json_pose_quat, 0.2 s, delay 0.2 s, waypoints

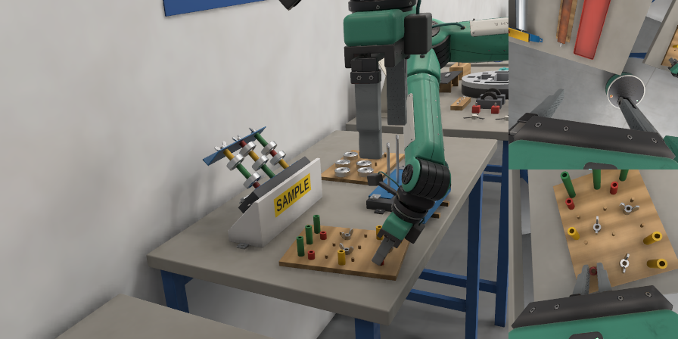R 522 94 32, 46 -5 -89, -10 -99 0, 15. L 392 580 453, 0 0 -100, 0 -100 0, 110. Base. Camera 264 1134 611, 43 -84 -32, -90 -43 -10
{"right": {"position": [0.522, 0.094, 0.032], "rotation": [0.013, 0.970, -0.049, 0.239], "gripper": 0.015}, "left": {"position": [0.392, 0.580, 0.453], "rotation": [0.001, 1.000, 0.000, -0.001], "gripper": 0.110}, "base": [0.000, 0.000, 0.000]}

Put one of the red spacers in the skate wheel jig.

{"right": {"position": [0.523, 0.084, 0.089], "gripper": 0.000}, "left": {"rotation": [0.000, 1.000, 0.000, 0.000]}, "base": [0.000, 0.001, 0.001]}
